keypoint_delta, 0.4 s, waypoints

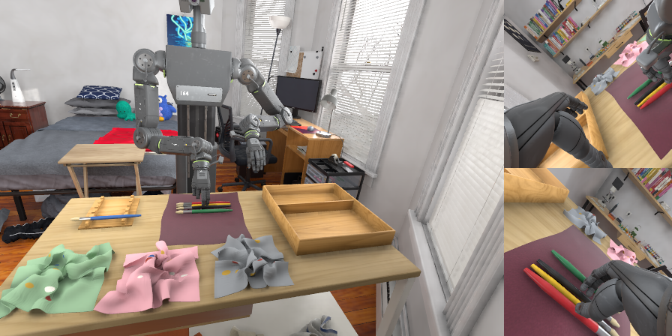R -136 472 822, 0 100 0, 22 0 -98, 18, tips 13 23 105, 20 54 106, 6 53 106, -8 34 53, -18 34 47. L 32 371 952, 7 97 -25, -24 26 94, 81, tips 13 10 103, 18 -89 104, 3 -90 105, -11 -90 102, -24 -88 86. Base. Camera 499, 3 37 93, 100 -8 0

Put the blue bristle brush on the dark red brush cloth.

R500496500500499496498499505t500501500i500501500m500500500r500500502l500499503 L500500500500500500500500500 B500500500
